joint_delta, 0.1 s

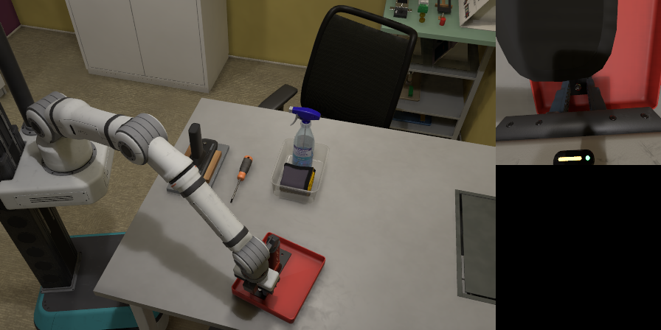R joints 41 67 61 14 53 -106, 613 -418 25, 12 16 -98, 83 -55 1, 26. Torso joints 508. Base. Camera 551 -1079 1199, 4 69 -72, 100 -7 -1

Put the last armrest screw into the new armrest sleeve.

R499502496496503505500
